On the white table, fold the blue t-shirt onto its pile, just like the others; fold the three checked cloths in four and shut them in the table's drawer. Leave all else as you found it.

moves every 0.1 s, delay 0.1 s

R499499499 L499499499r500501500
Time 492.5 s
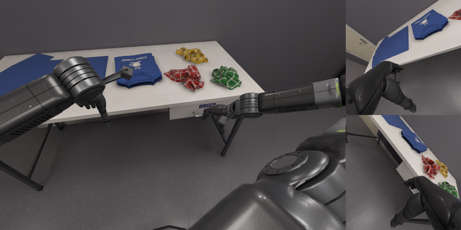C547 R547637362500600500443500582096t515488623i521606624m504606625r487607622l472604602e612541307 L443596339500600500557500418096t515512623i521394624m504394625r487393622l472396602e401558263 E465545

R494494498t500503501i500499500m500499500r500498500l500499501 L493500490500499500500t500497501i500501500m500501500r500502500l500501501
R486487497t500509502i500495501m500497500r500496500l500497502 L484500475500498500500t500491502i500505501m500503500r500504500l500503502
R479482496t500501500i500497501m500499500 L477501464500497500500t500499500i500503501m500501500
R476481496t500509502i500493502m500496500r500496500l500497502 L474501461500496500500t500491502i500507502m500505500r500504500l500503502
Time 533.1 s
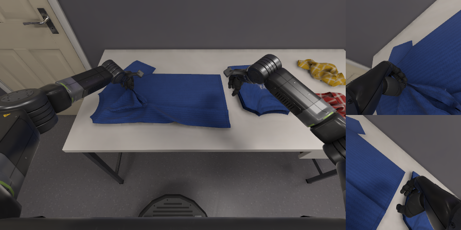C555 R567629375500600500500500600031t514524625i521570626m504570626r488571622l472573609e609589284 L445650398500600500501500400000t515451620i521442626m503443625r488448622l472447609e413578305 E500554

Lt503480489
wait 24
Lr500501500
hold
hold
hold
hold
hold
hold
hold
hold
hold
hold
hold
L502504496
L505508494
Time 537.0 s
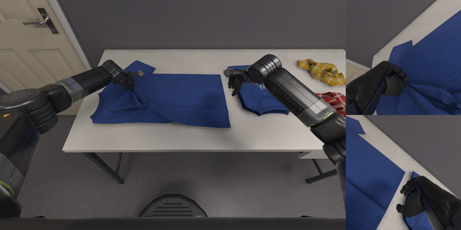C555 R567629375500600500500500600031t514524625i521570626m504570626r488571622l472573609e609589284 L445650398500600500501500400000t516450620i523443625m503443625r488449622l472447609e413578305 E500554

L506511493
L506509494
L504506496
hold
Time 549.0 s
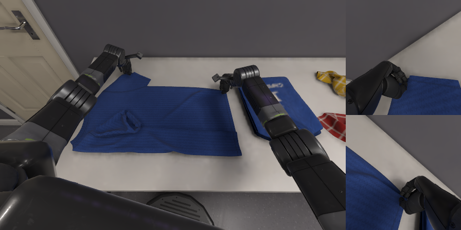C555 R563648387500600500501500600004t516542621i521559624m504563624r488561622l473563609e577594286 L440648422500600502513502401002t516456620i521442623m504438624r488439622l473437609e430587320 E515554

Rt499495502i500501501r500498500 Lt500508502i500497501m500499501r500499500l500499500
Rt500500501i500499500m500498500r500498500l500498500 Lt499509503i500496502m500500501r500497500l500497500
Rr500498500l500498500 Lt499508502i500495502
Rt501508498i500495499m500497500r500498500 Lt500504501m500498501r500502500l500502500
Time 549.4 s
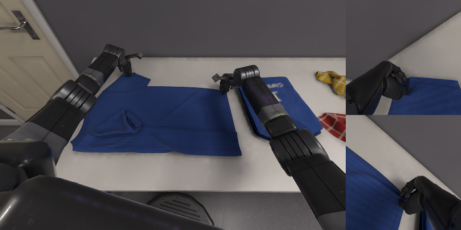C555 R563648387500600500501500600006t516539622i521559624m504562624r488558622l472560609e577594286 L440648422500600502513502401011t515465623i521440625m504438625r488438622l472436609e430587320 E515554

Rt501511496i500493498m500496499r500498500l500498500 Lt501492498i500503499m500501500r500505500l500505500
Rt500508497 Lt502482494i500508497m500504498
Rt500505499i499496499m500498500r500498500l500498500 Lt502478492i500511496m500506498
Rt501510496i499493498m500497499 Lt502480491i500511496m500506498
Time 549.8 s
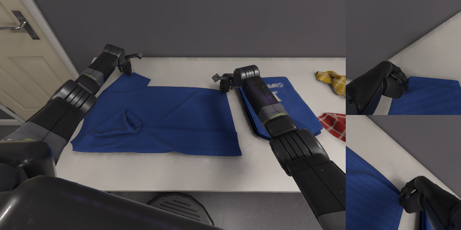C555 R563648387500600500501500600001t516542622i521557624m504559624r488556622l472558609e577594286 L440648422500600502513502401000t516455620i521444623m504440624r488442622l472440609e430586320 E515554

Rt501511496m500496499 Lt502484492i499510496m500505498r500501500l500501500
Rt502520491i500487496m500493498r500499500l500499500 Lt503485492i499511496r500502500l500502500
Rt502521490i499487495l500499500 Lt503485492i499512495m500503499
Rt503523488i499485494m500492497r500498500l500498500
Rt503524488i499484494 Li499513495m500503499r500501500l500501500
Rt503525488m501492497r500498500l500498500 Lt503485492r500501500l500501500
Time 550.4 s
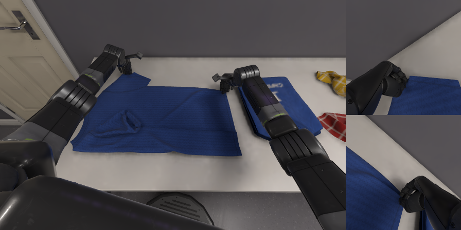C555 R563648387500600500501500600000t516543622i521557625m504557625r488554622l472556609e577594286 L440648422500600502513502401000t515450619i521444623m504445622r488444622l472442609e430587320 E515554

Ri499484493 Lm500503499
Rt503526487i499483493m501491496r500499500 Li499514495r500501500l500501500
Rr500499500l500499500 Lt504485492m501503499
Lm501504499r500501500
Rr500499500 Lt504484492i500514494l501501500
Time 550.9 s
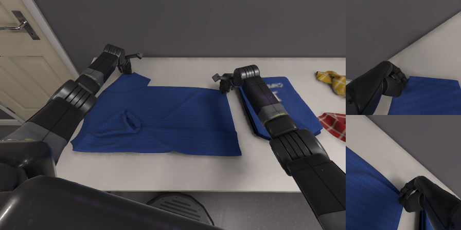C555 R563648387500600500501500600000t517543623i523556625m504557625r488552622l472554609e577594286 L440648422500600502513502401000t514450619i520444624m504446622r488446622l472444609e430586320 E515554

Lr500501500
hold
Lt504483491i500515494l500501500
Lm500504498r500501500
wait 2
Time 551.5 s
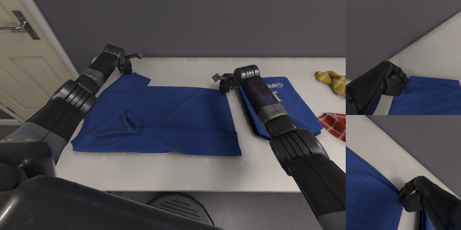C555 R563648387500600500501500600000t518543622i523556625m504556625r488551622l472553609e577594286 L440648422500600502513502401000t515449619i523445624m504446623r488447622l473445609e430586320 E515554

R500497498 L501495498i497514494
R500493497 L501490497
R501490496m500492497l501499500 L500485496
R501489496i496482492 L500484495501500500500i498515494
R501490496r500499500 L501484495502500500500
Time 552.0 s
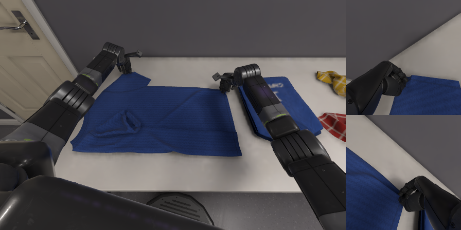C555 R563646386500600500500500600000t518545622i524557626m504554624r488551622l472553609e578595285 L440645421500600501514501401000t515449619i522444624m504446623r488447622l473445609e428587319 E515554

R500491496t502525487i497481492 L501484495502500500500t500511505i499500501m500498502r500503500l500502500
R501491496 L501485495502500500500t500508505i499503500m500501502r500506500l500505500
R501492496 L500486495i500505500r500501500l500501500e490497498
Rm501493497l500499500 L501490497501500500500i500506500m500504501
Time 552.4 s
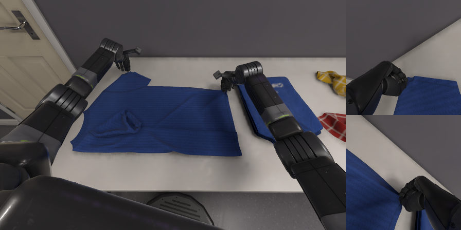C555 R563642385500600500501500600000t516545622i522557626m504554624r488550622l473552609e580595284 L440639420500600504514504401000t514455622i521444626m504445625r488450622l472447609e423588317 E515554

R500497498 Lt502492497i500506498m500502499
Lt503483493i499510495m500505497
Lt501491498i499505498m500502499
R501499499 Lt501498500i499503499m500501500
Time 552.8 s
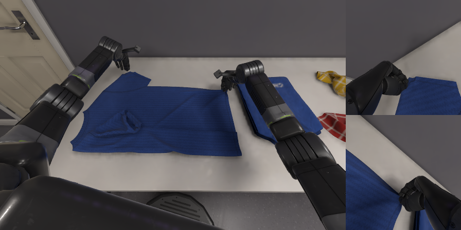C555 R563641385500600500501500600000t517545622i522557626m504554624r488550622l473552609e581595284 L440637419500600505514505401000t514455623i522447626m504448625r488449622l472447609e421587317 E515554

hold
Lt501498499
Lt501498499i500503499
L501500498t501502500i500500499m500499500r500497500l500498500
L501502498499500500500t501505500i500498500m500497500r500495500l500496500
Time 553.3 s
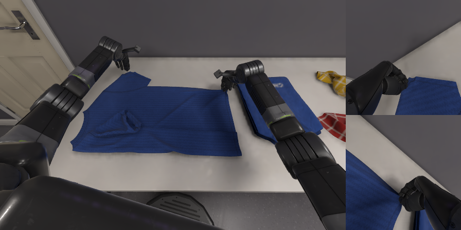C555 R563641385500600500501500600000t517545622i522557626m504554624r488550622l473551609e581595284 L440637419500600505514505401000t514456624i521447626m504448625r488449622l472447609e421587317 E515554

L501503497t501511500i500493500m500493500r500493499l500495500
L501502498t500506500i500497500m500496500r500496500l500495500
L501502497t500508501i500493500m500493500r500492500l500493500
L501501498499500500500t500503501i500497500m500496500r500495500
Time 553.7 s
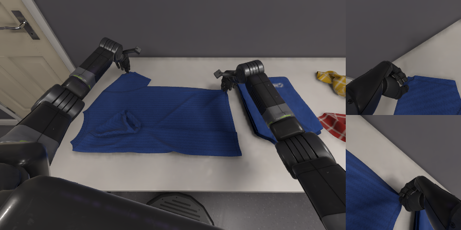C555 R563641385500600500501500600000t517545622i522557626m504554624r488550622l473551609e581595284 L440639419500600504514504401007t515464624i521442626m504442625r488442622l472441609e421587317 E515554

L501501497t500507500i500493500m500493500r500493500l500492500
L501501498499500500500t500503500i500497500m500497500r500498500l500497500
L501503497t500507500i500494500m500494500r500494500l500493500
L501502498499500500500t500503500i500498500m500498500r500497500l500498500
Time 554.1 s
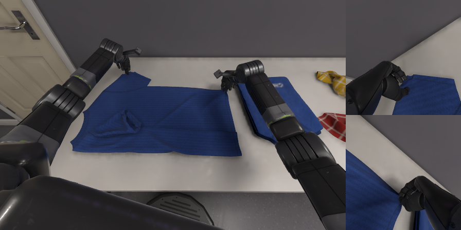C555 R563641385500600500501500600000t517545622i522557626m504554624r488550622l473551609e581595284 L440640418500600502514502401020t515470624i521436626m504436625r488435622l472433609e422588317 E515554

L501502497t500507500i500494500m500493500r500493500l500493500
L501501498t500503500i500497500m500497500r500498500l500498500
L501502497499500500500t500507500i500493500m500493500r500494500l500493500
L501502498t500502500i500497500m500498500r500498500l500498500
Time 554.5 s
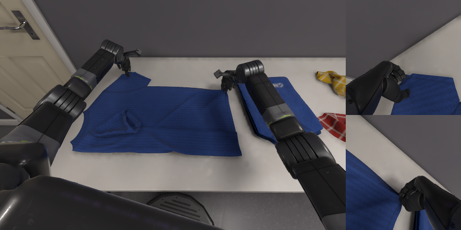C555 R563641385500600500501500600000t517545622i522557626m504554624r488550622l473551609e581595284 L440642418500600501514501401031t515476624i521430626m504430625r488430622l472428609e422588317 E515554

L501502498t501507500i500494500m500494500r500493500l500493500
L501501498
Lt500504500
L501499498
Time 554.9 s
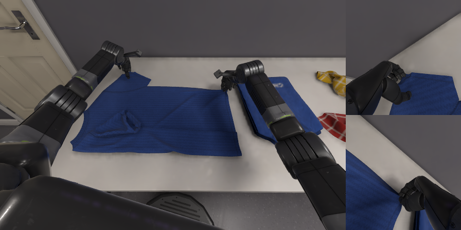C555 R563641385500600500501500600000t517545622i522557626m504554624r488550622l473551609e581595284 L440643418500600500514500401044t515483624i521424626m504423625r488423622l472420609e423588317 E515554

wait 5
L502497498
hold
hold
hold
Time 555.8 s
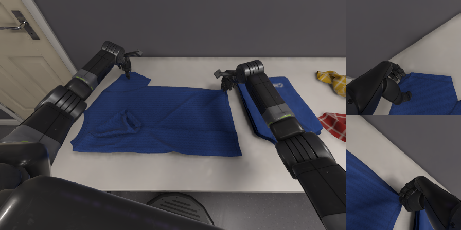C555 R563641385500600500501500600000t517545622i522557626m504554624r488550622l473551609e581595284 L441643417500600501514501401045t515484624i521423626m504423625r488422622l472420609e423588317 E515554

L500502499
L500505499
L501507498
L501507498
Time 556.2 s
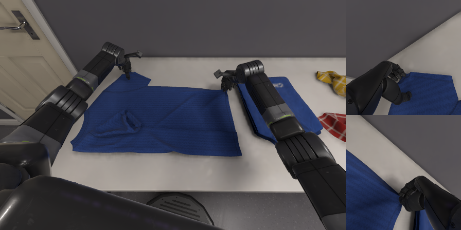C555 R563641385500600500501500600000t517545622i522557626m504554624r488550622l473551609e581595284 L441645417500600500514500401045t515484624i521423626m504423625r488422622l472420609e423589317 E515554

L501507498
L501506499
hold
hold
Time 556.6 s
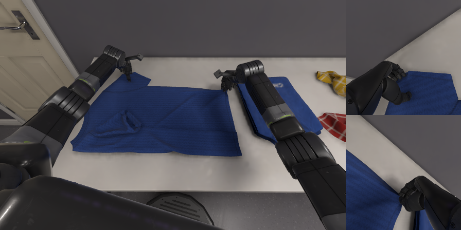C555 R563641385500600500501500600000t517545622i522557626m504554624r488550622l473551609e581595284 L441647418500600501514501401046t515484624i521423626m504423625r488422622l472420609e424590317 E515554

R500499499 L500501498499500500500i500499500
Lt501500500m500499500
hold
Lt501498500i500501500m500502500r500502500l500502500
Lt501493499i500503499r500506500l500507500
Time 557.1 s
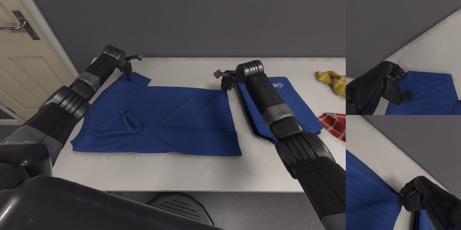C555 R563641385500600500501500600000t517545622i522557626m504554624r488550622l473551609e580595284 L441648418500600500514500401046t515484624i521423625m504423625r488422622l472420609e425589317 E515554

Lt501486498i500507499m500503500r500506500
Lt501481496i500510498m500504499r500505500
Lt501483496i500510499m500505499r500503500l500503500
Lt501490498m500505499r500504500l500504500
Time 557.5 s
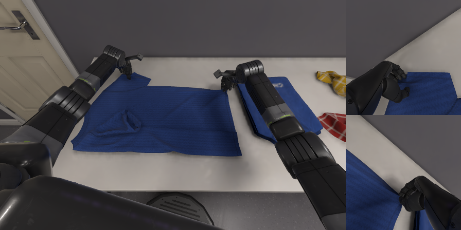C555 R563641385500600500501500600000t517545622i522557626m504554624r488550622l473551609e580595284 L441648417500600500514500401023t516468622i521432624m504427624r488429622l472427609e425589317 E515554

Lt500498500m500504500r500505500l500504500
Lt499503502r500505500l500504500
Lt499504502i500500501r500504500l500504500
Lt499504502m500501501r500503500
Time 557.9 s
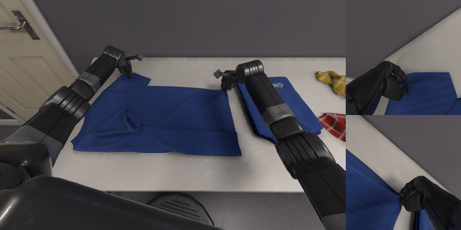C555 R563641385500600500501500600000t517545622i522557626m504554624r488550622l473551609e580595284 L441648417500600500514500401015t516464622i521436624m504432624r488434622l472432609e425589317 E515554

Lt500501501i500501501m500502501r500503500l501503500
Lt500497500i500502500m500503501
Lt500495499i500503500m500503500r500502500l500503500
Lt500492498i500505499m500504500r500503500l500503500
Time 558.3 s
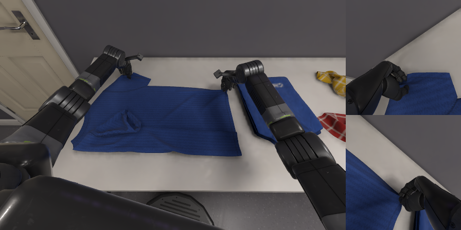C555 R563641385500600500501500600000t517545622i522557626m504554624r488550622l473551609e580595284 L441648417500600500514500401014t516465623i521437625m504435625r488438622l473435609e425589317 E515554

Lt501492497i500506498m500504499l500503500
Lt501490496i499506498m500504499r500503500
Lt501490496i499506498m500504499l500502500
Lt502485494i499509497m500505499
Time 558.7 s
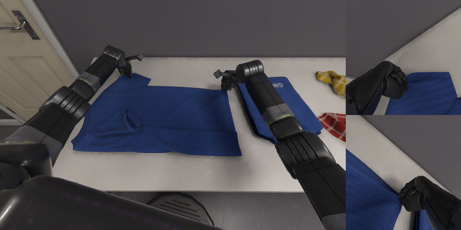C555 R563641385500600500501500600000t517545622i522557626m504554624r488550622l473551609e580595284 L441648417500600500514500401001t516457620i521443623m504440623r488441622l472439609e425589317 E515554

Lt502484493i500510497r500501500
Lt502483492i500512496m500504499r500502500l500502500
Lt502482491i500514495m500504498r500503500l500502500
Lt502487494m501505499r500503500l500503500
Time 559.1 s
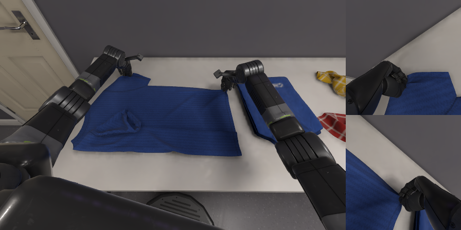C555 R563641385500600500501500600000t517545622i522557626m504554624r488550622l473551609e580595284 L441648417500600500514500401000t516449618i521445623m504444623r488443622l472441609e425589317 E515554

Li499512496
Lt503488494i498513495r500502500l500502500
Lt503487493i498514495m500505498r500502500l500502500
Lt503486493m500505498r500502500l500502500
Li499515494
Lm500505498r500501500l500501500
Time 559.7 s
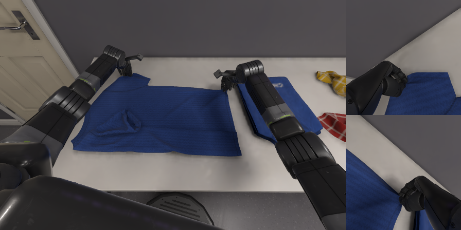C555 R563641385500600500501500600000t517545622i522557626m504554624r488550622l473551609e580595284 L441648417500600500514500401000t515449618i521445624m504445623r488447622l472445609e425589317 E515554

Lt504485492i499515494m500506498r500501500l500501500
hold
Lt504484492r500501500
Li499515494l500501500
Lr500501500
Lt504483491i499516493m501506497r500501500
Li498516493l501501500
Lr500501500
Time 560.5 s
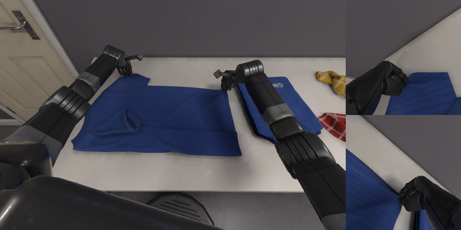C555 R563641385500600500501500600000t517545622i522557626m504554624r488550622l473551609e580595284 L441648417500600500514500401000t515449619i523447625m504446624r488449622l472447609e425589317 E515554

Lm500507497
hold
L500498499
L500494498
L500490497
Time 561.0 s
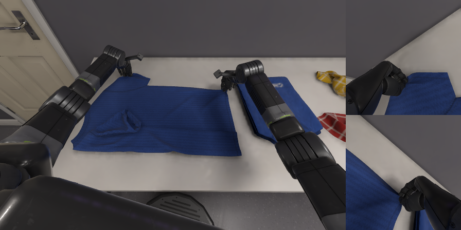C555 R563641385500600500501500600000t517545622i522557626m504554624r488550622l473551609e580595284 L441648417500600500514500401000t514449619i521446625m504446624r488449622l473448609e425589317 E515554

L500488497
L500488497
L501488497
L501488497
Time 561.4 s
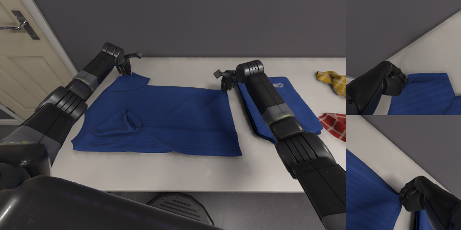C555 R563641385500600500501500600000t517545622i522557626m504554624r488550622l473551609e581595284 L441644417500600500514500401000t514449619i521445625m504446624r488449622l473448609e423589316 E515554

L500488497
L500490497
hold
hold
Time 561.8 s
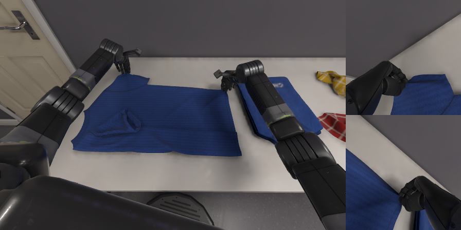C555 R563641385500600500501500600000t517545622i522557626m504554624r488550622l473551609e581595284 L440640416500600500514500401000t514449619i521445625m504446624r488449622l473448609e421588316 E515554

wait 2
L501496498
R501496498501500500500 L501486494502502500500
R502493497502500500500 L500476489504504501500
R502491496503500500500 L499470485505504501500
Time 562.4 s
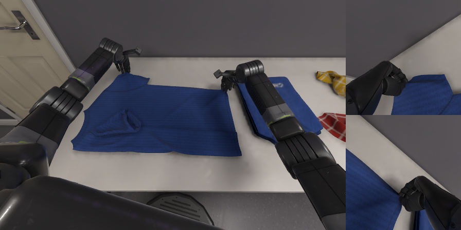C555 R563641385500600500501500600000t517545622i522557626m504554624r488550622l473551609e581595283 L441638415500600501513501401000t514449619i521445625m504446624r488449622l473448609e419589315 E515554

R502490495503500500500 L500470483504504500500
R501490494 L500471481503504500500
R501490493502500500500 L500474480502503500500e477494489
R501491492 L500475478503503500500
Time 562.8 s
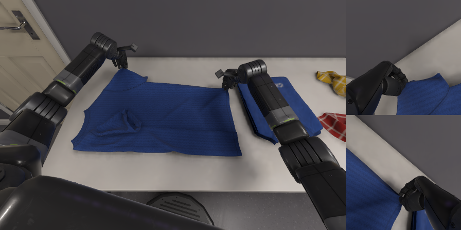C555 R564638384500600504500496600000t517545622i522557626m504554624r488550622l473551609e583597282 L440627409500600507507507400000t514449619i521445625m504446624r488449622l473448609e409588310 E515554

R501491490502500500500 L500477476503503500500
R500491489 L501478473502503500500
R501492488502500500500 L501481472502502500500
R500493489 L501483470502503500500
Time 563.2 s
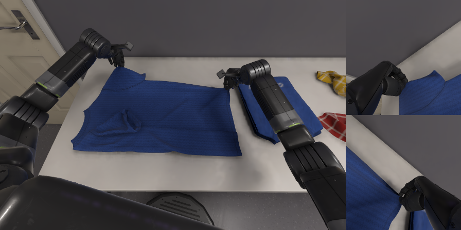C555 R564634380500600506501494600000t517545622i522557626m504554624r488550622l473551609e587599278 L440618400500599511503511401000t514449619i521445625m504446624r488449622l473448609e399586304 E515554

R501495488501500500500 L500486470502503500500
R501495488501500500500 L500488469502503500500
R501496488502500501500 L500491468502502500500
R501497487 L500493467502502500500
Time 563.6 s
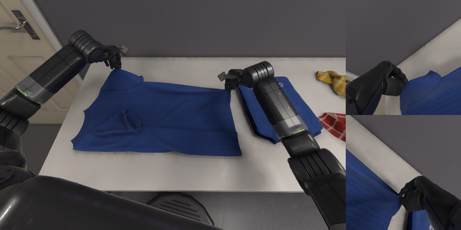C555 R564632376500600508501492600000t517545622i522557626m504554625r488550622l473551609e589601275 L440612389500599514499514401000t514449619i521445625m504446624r488449622l473448609e391583297 E515554

R501497487502500500500 L500495467502503500500
R500498487 L501497467502503500500
R500500487501500500500 L501500467503503500500
R500501488501500500500 L500503468503503500500t505483491
